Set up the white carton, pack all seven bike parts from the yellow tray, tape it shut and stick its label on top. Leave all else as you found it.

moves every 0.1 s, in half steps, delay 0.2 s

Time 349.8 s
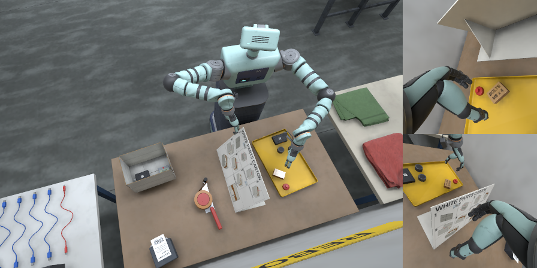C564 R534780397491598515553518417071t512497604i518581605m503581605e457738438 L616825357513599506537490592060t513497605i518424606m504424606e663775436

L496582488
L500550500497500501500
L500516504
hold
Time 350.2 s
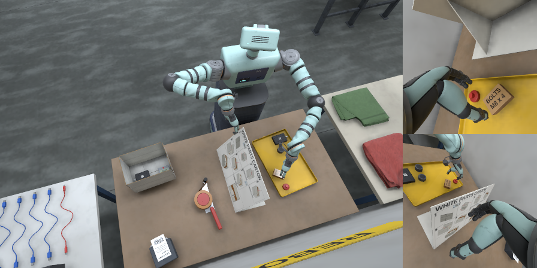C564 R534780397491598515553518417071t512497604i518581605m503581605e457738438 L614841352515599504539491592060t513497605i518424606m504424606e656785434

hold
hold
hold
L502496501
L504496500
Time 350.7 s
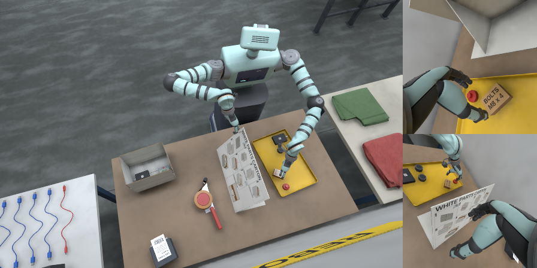C564 R534780397491598515553518417071t512497604i518581605m503581605e457738438 L614842353515599503539491592060t513497605i518424606m504424606e656785434

hold
hold
hold
L500534504
L502570505
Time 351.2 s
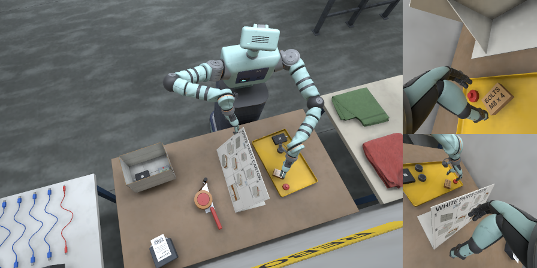C564 R534780397491598515553518417071t512497604i518581605m503581605e457738438 L615842352514599503539491592060t513497605i518424606m504424606e656785434

L502576505
L501566503
L499550502e477524500
L500536504e481516499
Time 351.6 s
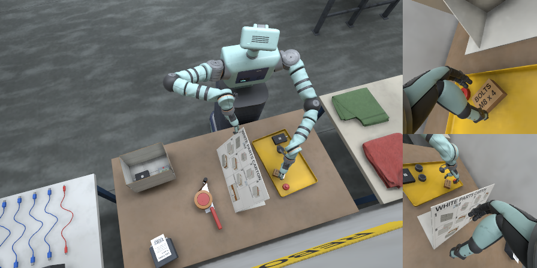C564 R534780397491598515553518417071t512497604i518581605m503581605e457738438 L615856352514599504539491592060t513497605i518424606m504424606e652794435

L500516504
L500502504
hold
hold
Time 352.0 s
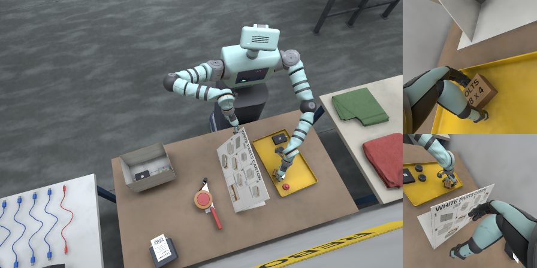C564 R534780397491598515553517417071t512497604i518581605m503581605e457738438 L615863352514599503539491592060t513497605i518424606m504424606e650796435

Rt500498500i500502500m500502500 Lt500498500i500502500m500503500
Ri500503500m500503500 L501498503t500496500i500504500m500505500
Rt500498500 Lt500496500
L501496503500502500500t500496500i500504500m500505500
Lt500496500i500504500m500505500
Lt500496500i500504500m500505500
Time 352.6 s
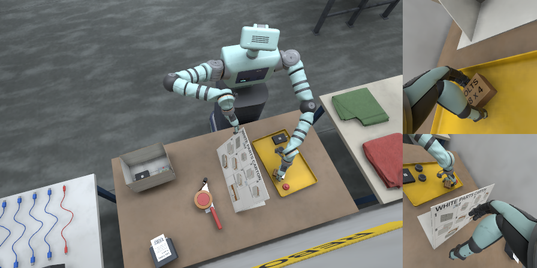C564 R534780397491598515553518417076t512495604i518584605m503583605e457738438 L615863352515599503539491592053t513494605i518428606m504429606e650796435

Lt500496500i500505500m500505500
Lt500496500i500505500m500506500
Lt500496500i500505500m500503500
Lt500501500i500502500m500500499
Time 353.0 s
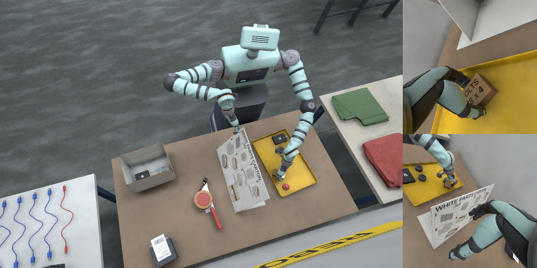C564 R534780397491598515553518417076t512495604i518584605m503583605e457738438 L615863352515599503540491591044t513490605i518433606m504434606e650796435

Lt500493499i500504499m500503499
Lt501485498i500508499m500505499
Lt501479496i500511497m500507498
Li500511498
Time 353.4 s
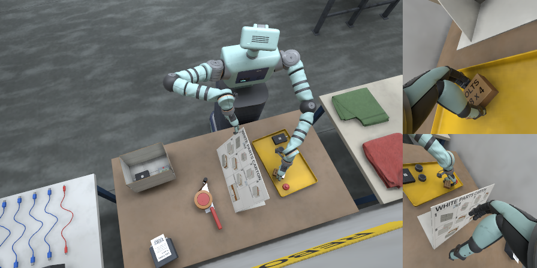C564 R534780397491598515553518417076t512495604i518584605m503583605e457738438 L615863352515599503540491591042t513490605i518435605m504435605e650796435

Lt501480496i500513497m500509498
hold
Li499513498
hold
hold
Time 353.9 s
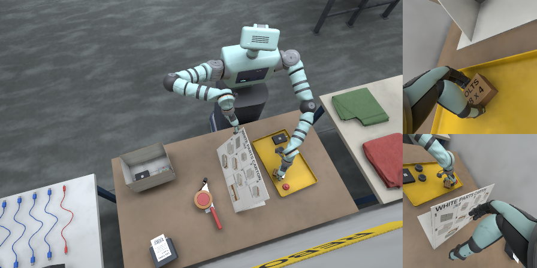C564 R534780397491598515553518417076t512495604i518584605m503583605e457738438 L615863352515599503540491591039t513488604i518436605m504436605e650796435

hold
R509496503 L500492504
R543494510497502501500 L500466504
R582494515497506503500 L501436503
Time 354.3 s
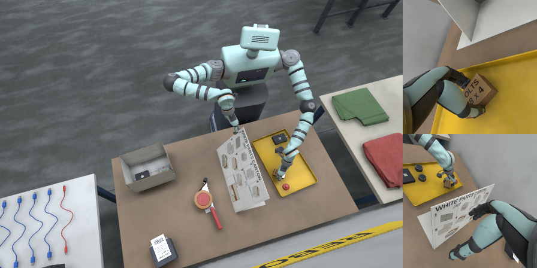C564 R535780397491598515553518417076t512495604i518584605m503583605e457738438 L615863353515599503540491591039t513488604i517436605m503436605e650796435

R601496520495508502500 L504416506
R603500521495508502500 L510406512500498500500
R601506520496506500500 L520404527502494501500
R597514519496506500500 L529404543503490503500e560444518
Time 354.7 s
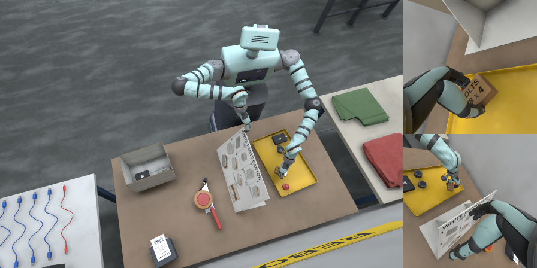C564 R555780401489599512548516414076t512495604i518584605m503583605e474732426 L616847353515599503539491592039t513488604i517436605m503436605e657787435

R596522518496506500500 L534406551503490503500e561440525
R593530520496506500500 L538408553503490503500
R589540518496506500500 L538408553503490503500
R585548517496506500500 L539410555504488501500
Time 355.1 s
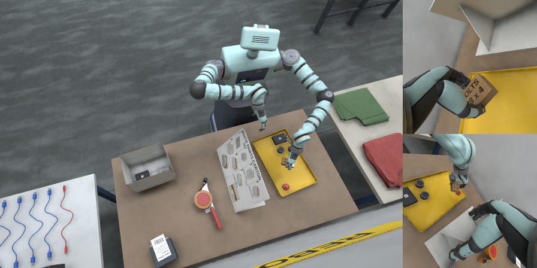C564 R576786404488599510543514411076t512495604i518584605m503583605e497728419 L623827363512599505532491594039t513488604i517436605m503436605e671775441

R582552515496506500500 L539412557506488502500
R577556516496504500500 L540416560506488502500
R574560514496504500500 L542418560504488501500
R572564514496504500500 L545418564503488503500
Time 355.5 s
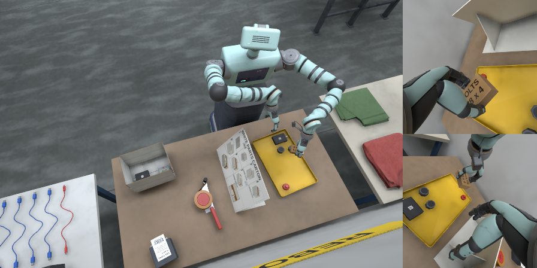C564 R595798408487599508539513409076t512495604i518584605m503583605e520731416 L632808376510599508524489596039t513488604i517436605m503436605e682763451

R569566515496504499500 L547424569505486504500
R567568514496506499500 L548430571506484502500
R564570511 L552438573506484502500
R562572510498504499500 L554446578507484505500
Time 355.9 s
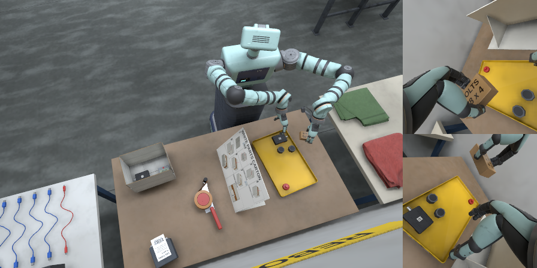C564 R611813411486599506535511407076t512495604i518584605m503583605e540739417 L642792391507599511514488598039t513488604i517436605m503436605e690753466

R554578509496504500500 L556454580507484505500t500480496
R541582509 L559462584505484504500
R522584504499502497500 L560470586505482504500
R506578502 L556478580506482502500
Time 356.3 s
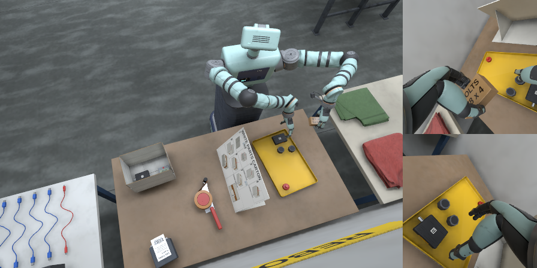C564 R624831413484599504533509406076t512495604i518584605m503583605e555753422 L655783408502599514503485599039t513488604i517436605m503436605e696747486

R497546501 L532486550504490501500
R494512498
R494500498
hold
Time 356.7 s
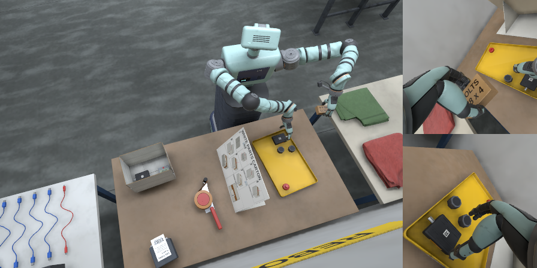C564 R625842413486599504532509406076t512495604i518584605m503583605e558761422 L663780420499599516495484599039t513488604i517436605m503436605e698745499

hold
R499496504
L496494505
hold
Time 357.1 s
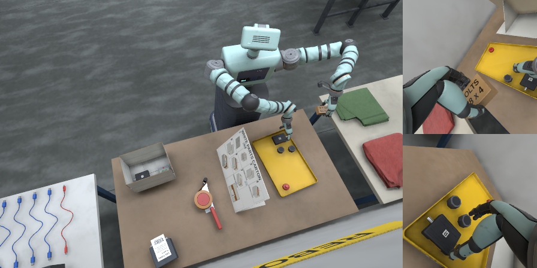C564 R625842413486599505532509406076t512495604i518584605m503583605e558762422 L663781419499599517495483598039t513488604i517436605m503436605e698745499

hold
hold
hold
hold
R497534503500498500500
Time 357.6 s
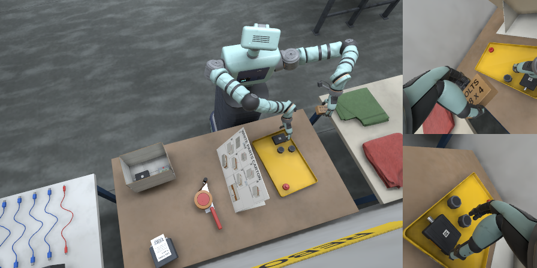C564 R625842413486599505532509406076t512495604i518584605m503583605e558762422 L663780419499599517495483598039t513488604i517436605m503436605e698745499

R496570505e501576498
R497574503e492598497
R497566501e489592502
R497552501498500499500e491576507
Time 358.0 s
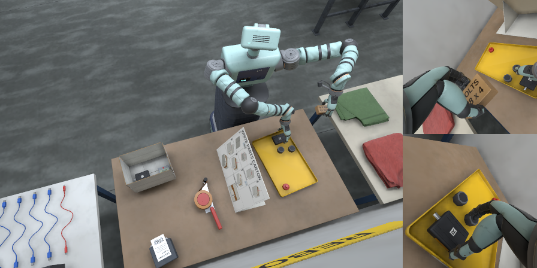C564 R625854413485599505533509406076t512495604i518584605m503583605e557775422 L663780420499599517495483598039t513488604i517436605m503436605e698745499

R497536503e493558508
R497518503e496532505
hold
hold
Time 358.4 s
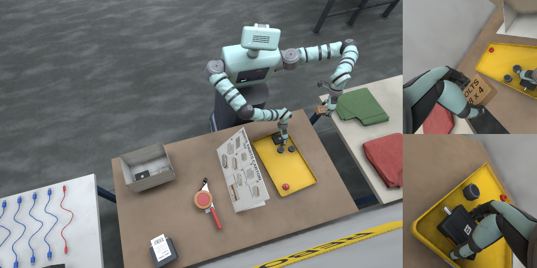C564 R625863413485599504533509406076t512495604i518584605m503583605e555787423 L663780420499599517495483598039t513488604i517436605m503436605e698745499

hold
hold
hold
R496496500
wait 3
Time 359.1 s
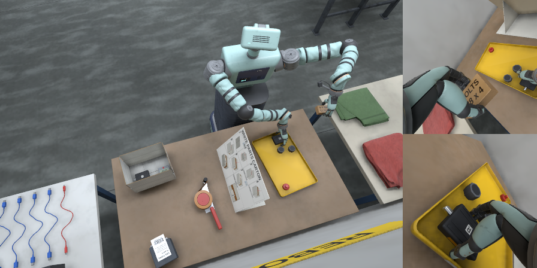C564 R625863413485599504533509406076t512495604i518584605m503583605e555787422 L663780420499599517495483598039t513488604i517436605m503436605e698745499

Rt500506500i500495500m500494500 Lt502472493i500518495m500511497
R497498501e497512501 Lt502470492i500519495m500512497
Rt500506500i500495500m500494500e497514503
Rt500505500i500495500m500495500 Lt502469492
Rt500506500i500495500m500495500
